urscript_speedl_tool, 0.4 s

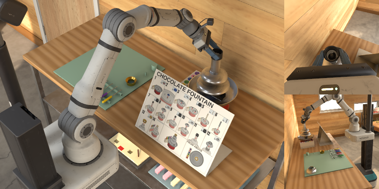R 296 1059 1384, 69 71 -16, -23 0 -97, 49. Base. Camera 1384, -2 68 73, 100 3 0

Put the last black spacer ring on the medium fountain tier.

speedl(in_tool([-0.007, 0.001, 0.006, 0.00, -0.10, 0.00]), a=5)
rq_move(164)
set_base([0.000, 0.000, 0.000])
